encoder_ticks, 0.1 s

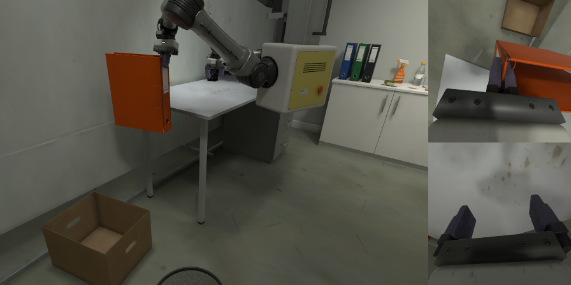R joints 90 7 -78 69 -94 101 -119, 596 16 865, 0 0 -100, 0 -100 0, 94. L joints 4 125 0 117 113 -96 149, 328 488 977, -20 27 -94, 81 58 0, 2. Torso joints 111. Camera -725 983 1120, 73 -55 -40, -58 -81 5
3075,2127,1158,2828,977,3198,697,94,2096,3465,2053,3382,3336,951,3742,2,111

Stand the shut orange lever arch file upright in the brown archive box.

3080,2123,1161,2821,979,3203,695,94,2104,3469,2057,3379,3335,947,3740,0,88
